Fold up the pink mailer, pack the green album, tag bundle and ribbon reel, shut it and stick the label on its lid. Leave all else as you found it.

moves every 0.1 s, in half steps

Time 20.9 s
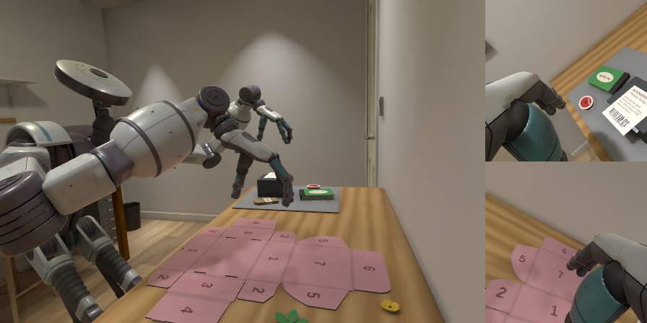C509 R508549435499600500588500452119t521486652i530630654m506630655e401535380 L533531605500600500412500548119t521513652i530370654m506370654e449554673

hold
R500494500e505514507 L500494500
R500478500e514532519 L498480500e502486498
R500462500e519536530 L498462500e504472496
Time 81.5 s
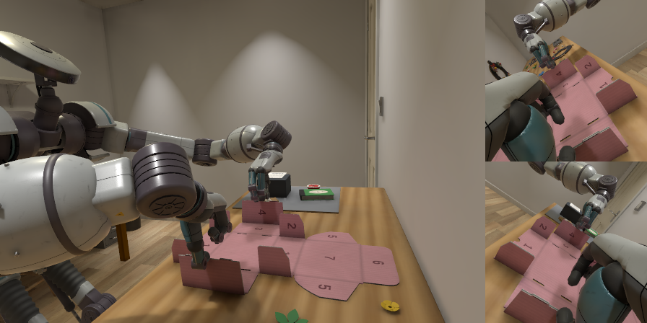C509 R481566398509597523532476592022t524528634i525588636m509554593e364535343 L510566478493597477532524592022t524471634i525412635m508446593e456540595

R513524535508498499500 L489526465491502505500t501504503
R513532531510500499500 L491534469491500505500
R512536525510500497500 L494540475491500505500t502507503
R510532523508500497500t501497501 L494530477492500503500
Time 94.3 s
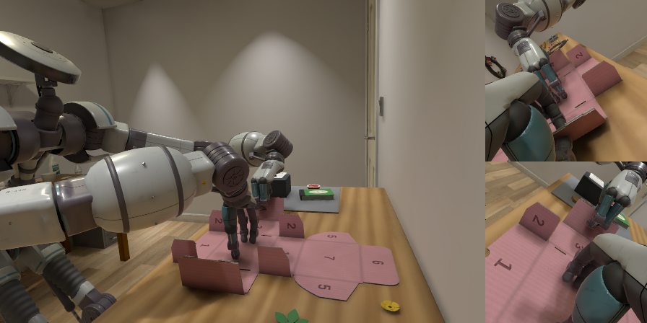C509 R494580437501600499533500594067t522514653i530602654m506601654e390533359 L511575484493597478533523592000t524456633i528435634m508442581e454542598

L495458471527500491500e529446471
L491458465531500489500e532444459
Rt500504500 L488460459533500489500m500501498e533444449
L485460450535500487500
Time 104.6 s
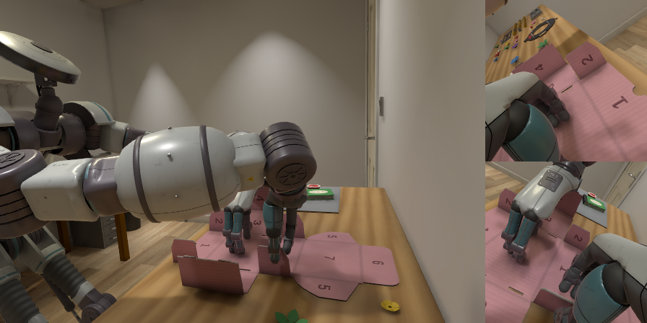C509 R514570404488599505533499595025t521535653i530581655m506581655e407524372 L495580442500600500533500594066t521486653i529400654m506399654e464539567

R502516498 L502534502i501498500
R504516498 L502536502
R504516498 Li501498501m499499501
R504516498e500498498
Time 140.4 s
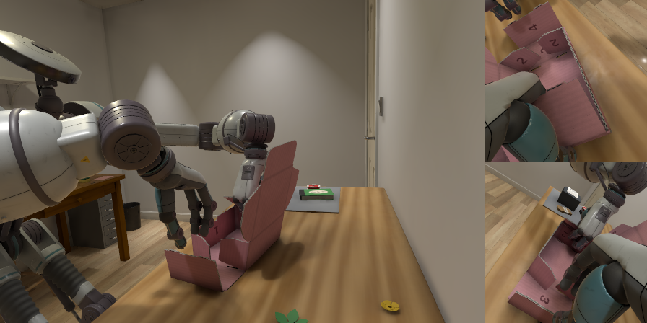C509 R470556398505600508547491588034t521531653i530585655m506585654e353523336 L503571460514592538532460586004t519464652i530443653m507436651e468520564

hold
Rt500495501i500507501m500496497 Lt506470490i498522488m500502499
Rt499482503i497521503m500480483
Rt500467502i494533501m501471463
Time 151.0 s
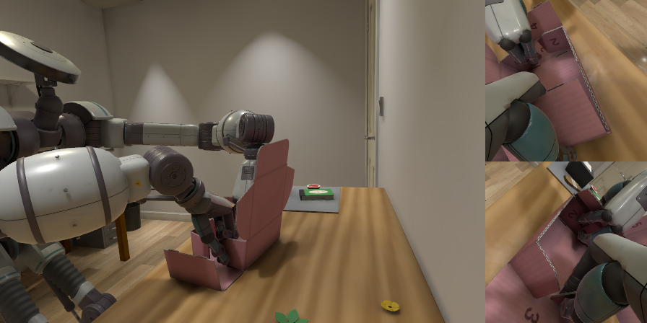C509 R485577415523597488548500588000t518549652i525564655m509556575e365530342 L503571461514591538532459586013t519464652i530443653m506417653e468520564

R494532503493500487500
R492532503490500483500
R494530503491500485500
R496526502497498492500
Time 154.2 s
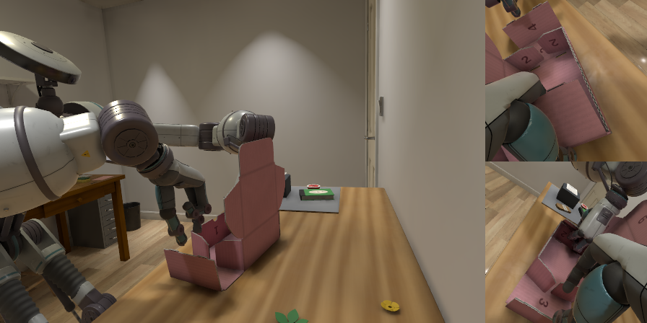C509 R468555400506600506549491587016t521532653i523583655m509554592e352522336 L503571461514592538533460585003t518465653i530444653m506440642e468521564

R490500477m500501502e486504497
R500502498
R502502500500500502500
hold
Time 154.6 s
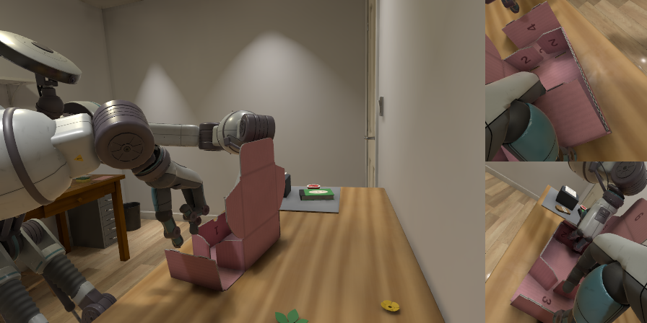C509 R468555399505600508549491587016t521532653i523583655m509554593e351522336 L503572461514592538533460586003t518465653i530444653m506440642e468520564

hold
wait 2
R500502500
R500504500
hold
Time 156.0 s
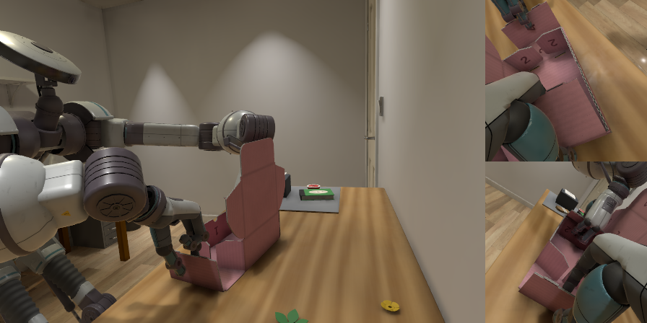C509 R468571397510598517547481586014t521534653i523583655m509554593e345529335 L503572460514592538533460586003t519465653i530444653m506440642e468521564

R504530504
hold
R500500500
hold
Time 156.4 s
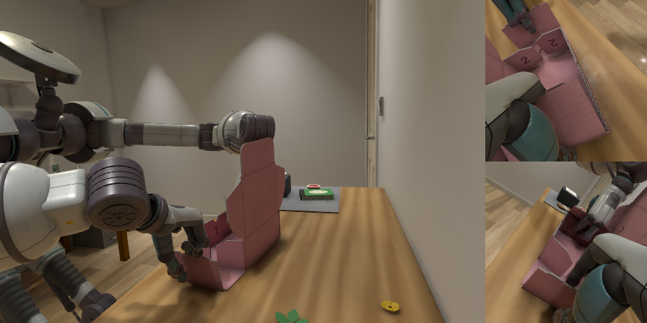C509 R468573397510598516547481586014t521534653i523583655m509554593e346530336 L503571461514592538533460586003t519465653i530444653m506440642e468521564

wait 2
Rt500503500i500495500
Rt500505500i500494500
Rt500505500i501493500
Rt500505500i501493500
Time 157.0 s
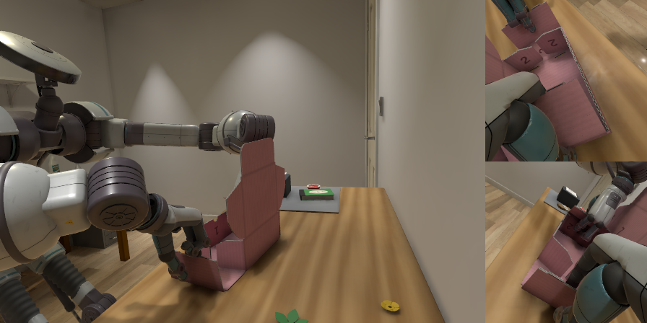C509 R468573397510598516547481586007t521538653i523577655m509554593e346530336 L503572461514592538533460586003t519465653i530444653m506440642e468521564

Rt500504500i501494500
Rt500504500i501494500
Rt500505500i501493500
Rt500505500i501493500
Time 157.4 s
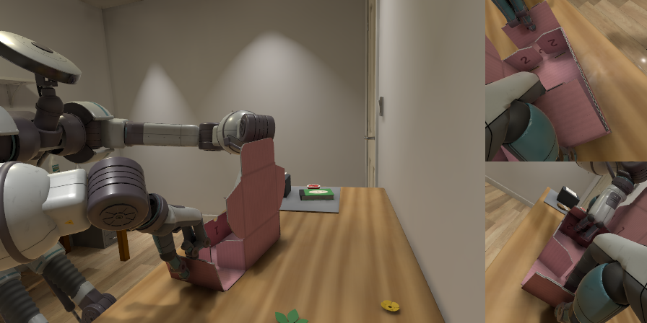C509 R468573397510598516547481586000t522543653i525570656m509554593e346530336 L503572461514592538533460586003t519465653i530444653m506440642e468521564

Rt500505500
Rt500505500i500497499
Rt500504498i500495498
Rt501511496i502489496m500500497
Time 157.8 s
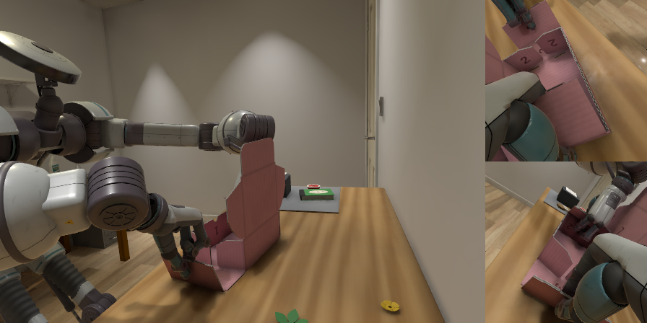C509 R468573397510598516547481586000t522545654i525565655m509554593e346530336 L503572461514592538533460586003t519465653i530444653m506440642e468521564

Rt502517493i503484494m500499496
Rt502519493
Rt502520493i502487495m500500496
R502492502496500504500t502518494m500500496
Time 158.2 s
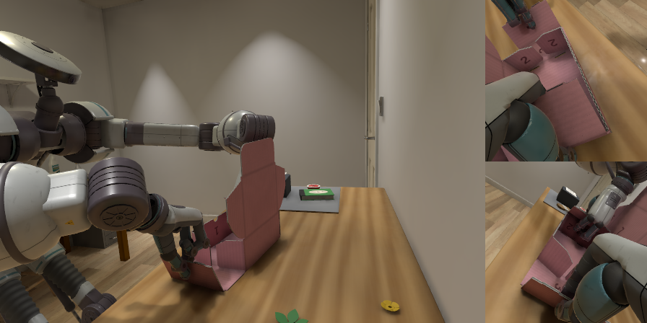C509 R468573398510598517548481586000t522544653i526562654m509554588e346530336 L503572460514592538533460586003t519465653i530444653m506440642e468521564

R503478506489500507500m500500496
R507466513483500508500m500500496
R510460519481500510500
R514458525479500514500m500500496
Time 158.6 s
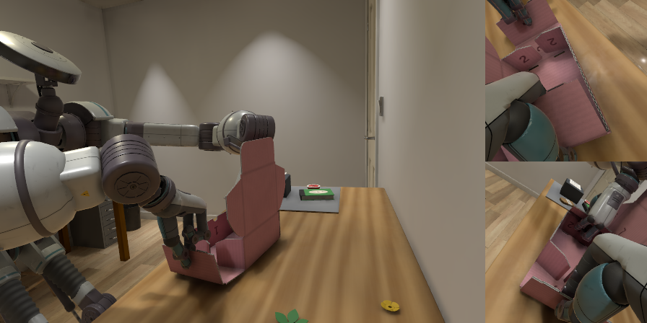C509 R469569399505600508549490587000t522544653i526562654m509554584e352526336 L503572460514592538533460586003t519465653i530444653m506440642e468521564

R517456532477500514500
R522456538475500514500i502488496m500501497e576454523
R526458547472498515500
R529460553474498516500 Li498519490m501510493
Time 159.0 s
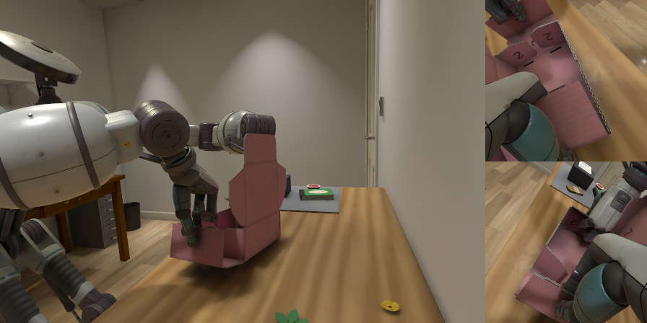C509 R473559406494599487548514586000t522543654i526561654m509555580e367518341 L503571461513592537533461586005t518469653i530445652m507442639e468521565

R531468557479500514500t502520494i502490496m500501499 Lm501508495
R531476557485500509500 Li498516491m501506497
R529482555 Lt508464490m500504498
R522490542t502523492i500493497 Li499513493
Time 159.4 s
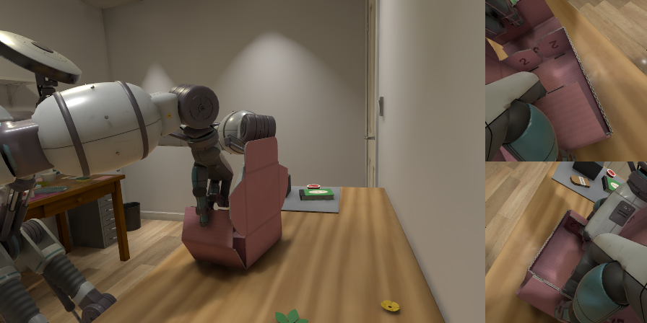C509 R478554415487596476547528584000t522542654i527559653m509556579e382513349 L503572461513592537533461586002t515469653i530448651m507445638e468521564

R515496528t502522493e523492514
R502500502
R481506468
R464516438509500495500
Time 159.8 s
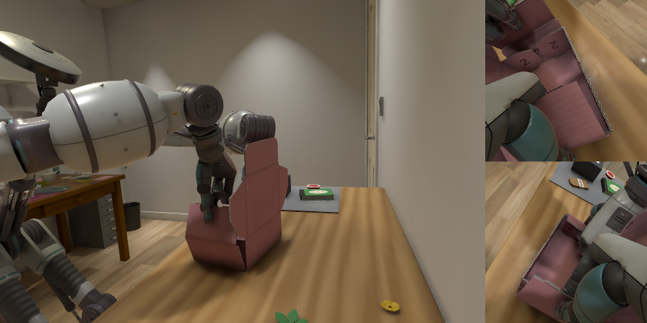C509 R479554417487596476547528584000t521542654i526559653m509556579e382512349 L503572461514592538533460586001t516467653i529447651m507444638e468521564

R459524428519500488500
R467524443521500488500
R485512472e456512480
R499502494
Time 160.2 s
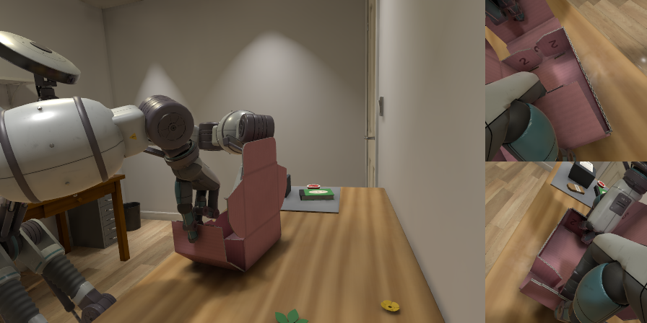C509 R473558406494599487549514586000t521542654i526559653m509556579e367518341 L503571460514591538533460585001t516467653i529447651m507444637e468521564

hold
hold
R496490502495498491500t502511497i501497499
R492474503492496483500t499500500i500501500
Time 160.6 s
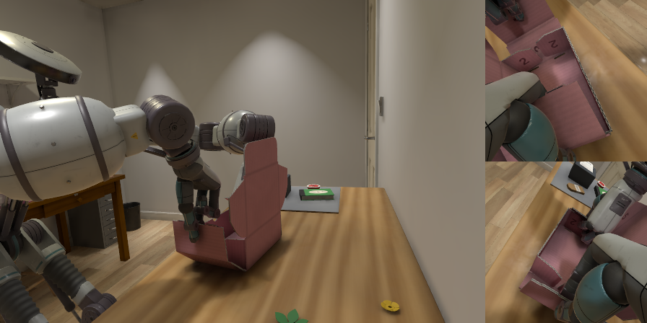C509 R473558407494599487549514586000t521542654i526559653m509556579e367518341 L503571461514592538533460586001t516467653i529447652m507444637e468520564

R490450499504498478500t500499500
R491436489520498478500
R488452477530500479500t500500499i499501500
R483476468534500481500i499504501m500500501e426520477
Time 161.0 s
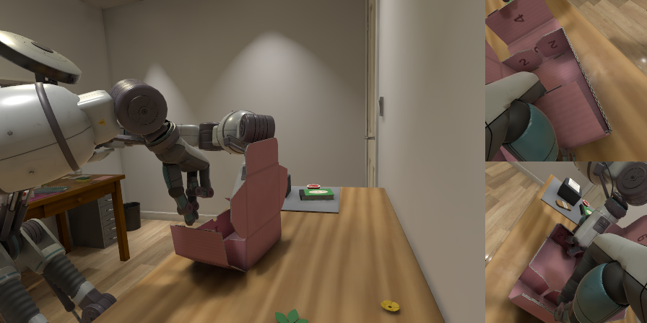C509 R472548406510599494548500587000t521540655i526557653m509556579e356518337 L503571461514592538533460586001t516467653i529446652m507444638e468520564

R480498462536500481500t500499499i498513502m500499506e418526478
R478506460536500481500t500497499i497517502m500498509
R476510457534500481500t500495499i498516501m500498509
R476514455534500481500t500497500m500500507
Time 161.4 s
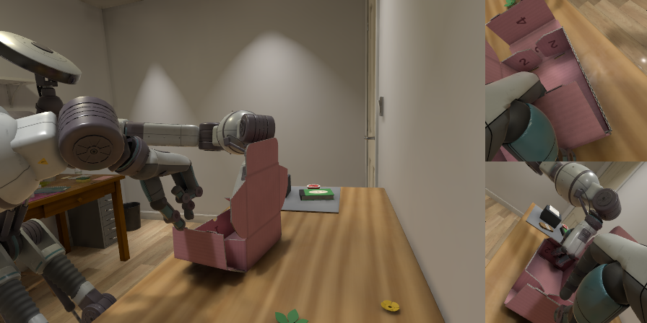C509 R468547398525594522546468583006t521537653i524572655m509554587e339524333 L503572461514592538533460586001t516467653i529447652m507444638e468521564

R478536458534500481500t501500500m500501504
R482564462534500481500t500502500m500500503
R483590466534500483500t500503500m500500502e449556507
R485600470530500485500t500503500e461556510
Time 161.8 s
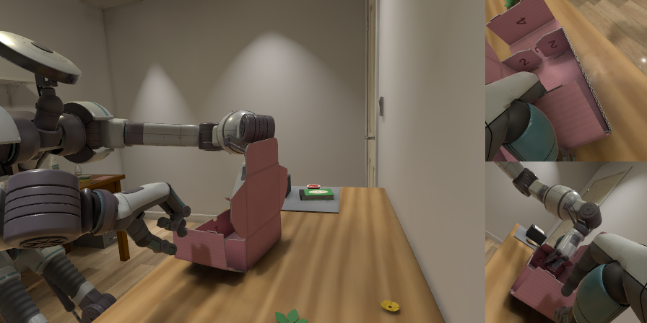C509 R464558391537582544540443572008t521537653i524576655m509554592e326534333 L503571461514592538533460586001t516467653i529447652m507444638e468521564

R492570481519500490500
hold
hold
R500500502
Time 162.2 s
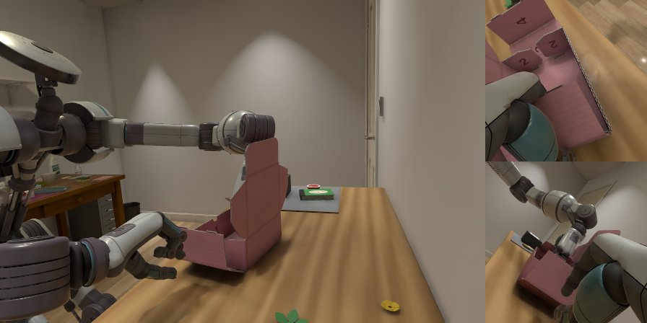C509 R463566389541576551537435567006t522539653i524576655m509554593e323540334 L503572460514592538533460586001t516467653i529446652m507444638e468521564

hold
hold
R516510520500498500500
R532518541
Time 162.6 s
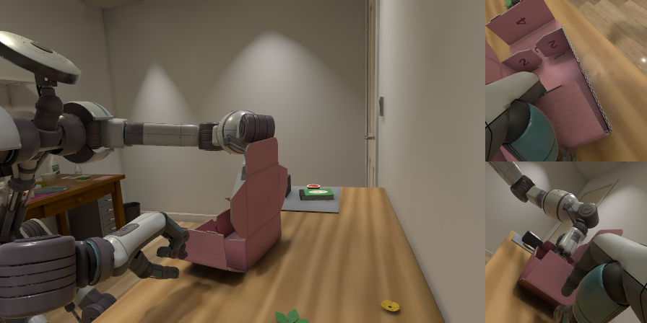C509 R464567391541576551537435567006t522539653i524576655m509554593e325541335 L503571461514592538533460586001t516467653i529446652m507444638e468521564

R537516552500498500500
R534502547e535510507
R528488545e532500505
R524478545e530496503
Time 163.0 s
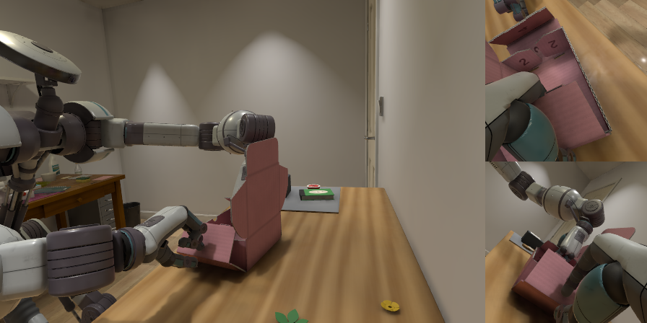C509 R471567401540576552536435567005t522539653i524576655m509554593e333544337 L503571461514592538533460586001t516467653i529446652m507444638e468520564

R522480542i500501500
R522482542
R522486538i500502500
R521490536
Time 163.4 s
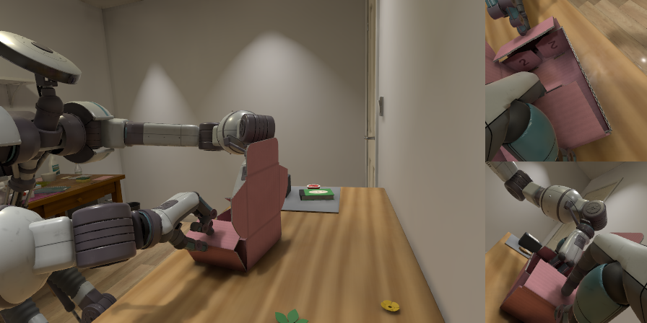C509 R476563411540576551536436567006t522539653i524577655m509554593e339544337 L503572461514592538533460586001t516467653i529446652m507444638e468521564

R519498534
R517502530i500499500
R514504523498500502500t500503499i500498499
R512504521494500503500t500506499i500495499m500500497e520484500
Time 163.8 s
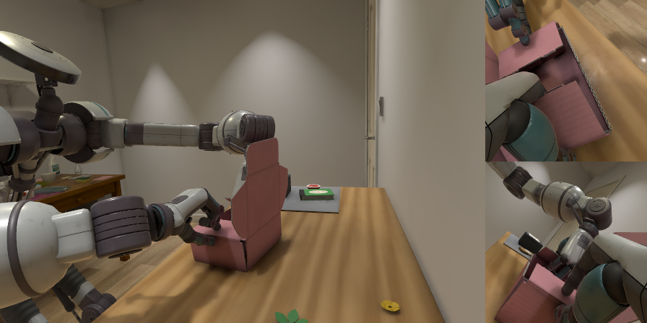C509 R479563416539577551536436568006t521539653i524577655m509554593e344545339 L503572461514592538533460586001t517467653i529446652m507444638e468521564

R510508517483500508500m500500496
R507514513473500513500
R505516511468500517500i501495499m500500496
R505518509468500517500
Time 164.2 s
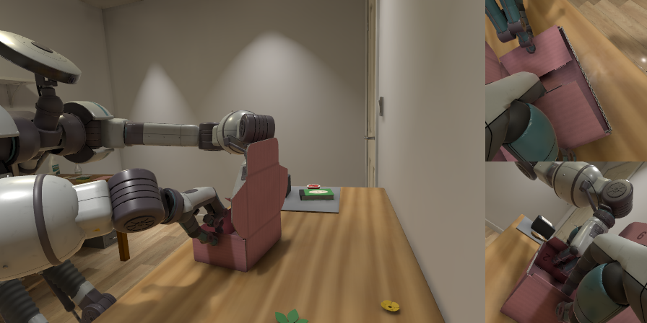C509 R480566419531589534542455579000t521544652i524575654m509554587e350536338 L503571461514592538533460586001t517467653i529446652m507444638e468520564

R505520509472500515500i501496499m500500496
R503522506477500514500i500498500m500500497e534462503
R503522506477500514500t501500500i500499500
R504520504479500512500t501499500
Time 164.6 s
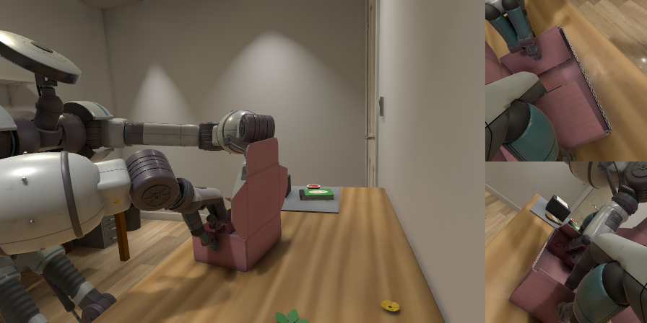C509 R481570420522596517546474585003t521543653i523577655m509554584e357527339 L503571461514592538533460586001t517467653i529446652m507444638e468520564

R504516502487500509500i500498499m500500501
R502510498t500499500m500500503
Rm500500504
hold
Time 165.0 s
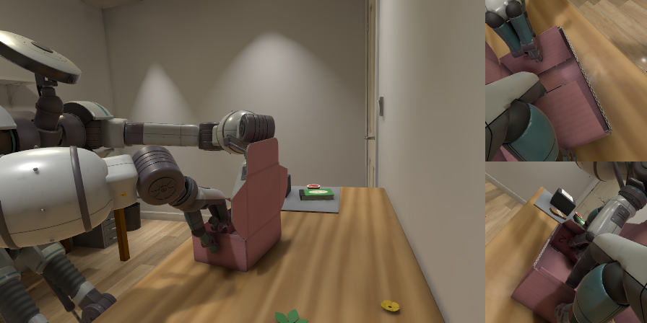C509 R481571420519597514546479586005t522541653i523579655m509554587e360526339 L503571461514592538533460586001t517467653i529446652m507444638e468520564

Rt500506499i501491498
R497506492502500498500t501513496i502484495m500500499
R495506487506500497500t502514496i503483495m500500498
R495504487506500497500t501512496i503482495m500500497
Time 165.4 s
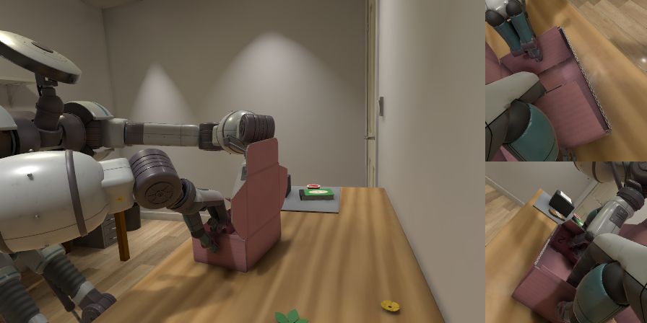C509 R480571419521596516546476585001t522545652i523579655m509554586e358527339 L503571460514592538533460586001t517467653i529446652m507444638e468520564

R497502490504500496500t501511496i503481494
Rt501512496i503479493
R498502496502500500500i503478493m500500499
R498508496502500500500t502513496m500500499
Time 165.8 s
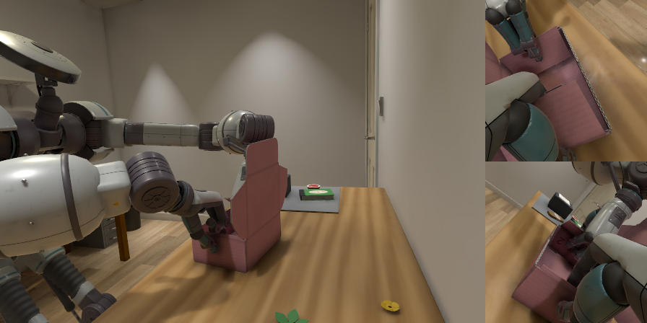C509 R480571419522596518545474585000t521546652i523579655m509554585e357528339 L503571460514592538533460585001t517466653i529446652m507444638e468520564

R499514494504500498500t502514495i504477492m500500498
R499520494506500497500t502515495i504476492
R499522494506500497500
R499526494508500497500t503514495i505474491
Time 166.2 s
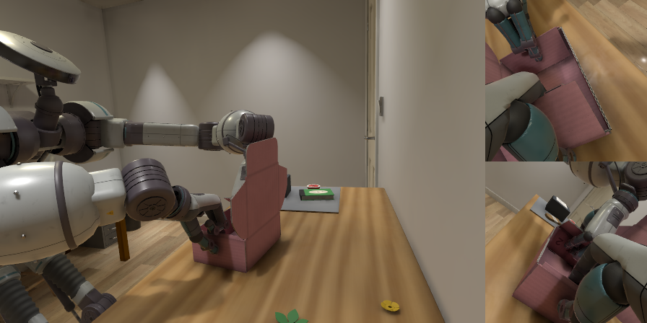C509 R480572418525594522545469584000t521549651i523579655m509554583e355530338 L503571460514592538533460586001t517466653i529446652m507444638e468520564

R500528496508500497500
Rt503516495m500501499
Rt502515495i503473490
hold
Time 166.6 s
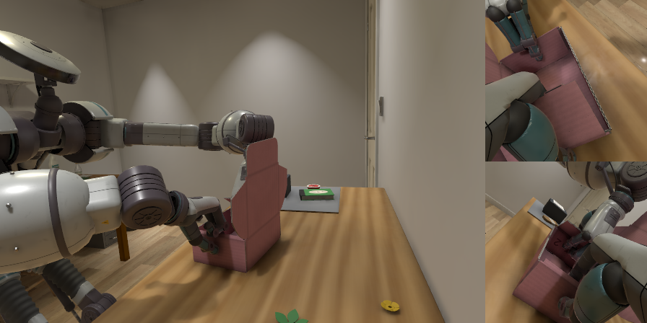C509 R480573418526593525545466583000t521552650i524578655m509555582e353532338 L503571460514592538533460586001t517466653i529446652m507444638e468520564

Rt502515494i503471489m500500499
R502522500t503516494m500500498
R502526500504498498500t503511496i504476492m500500498
R502530500506500499500t502506498i503480494m500500498
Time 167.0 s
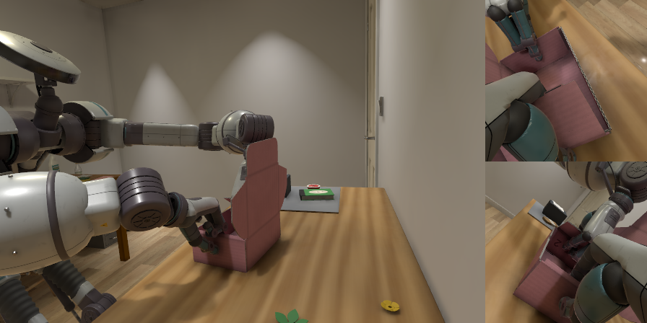C509 R480573418527593526544464582000t521552649i523578655m509555580e353533338 L502571460514592538533460586001t517466653i529446652m507444638e468520564

R502536500504500498500t502503499i503483495
R504538502t502500501i502485496
R504536502t502500501i502488497m500500499
R502540500t501500501i501491498
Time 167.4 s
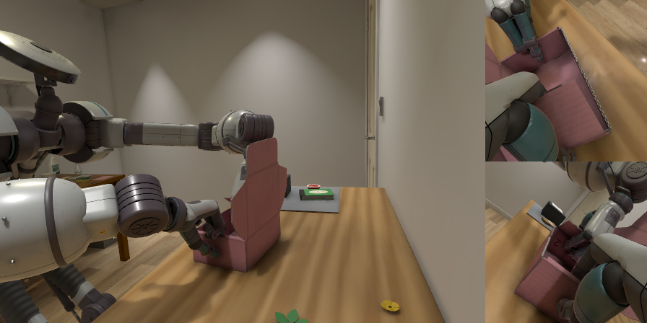C509 R480574418529592527543462582000t521549651i524574654m509556579e352535338 L502571460514592538533460586001t517466653i529446652m507444638e468520564

R502542500t501500500i501493498e504508502
R502540500i501494498
R502540500t501501500i501495498
Rt501501500
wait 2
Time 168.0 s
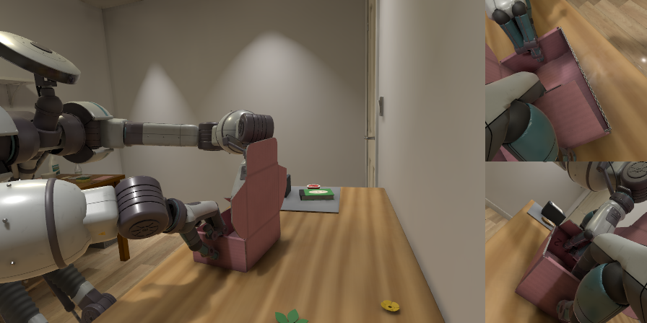C509 R480575418530591527543461582000t521547651i524574654m509557578e352534338 L502571460514592538533460586001t517466653i529446652m507444638e468521564

R500530498497498508500t501505499i501492498m500499501
R500518496493498511500t502507498i502489497
R502508500483498514500t502507498m500499500
R504500504474498518500t501507498i502487496
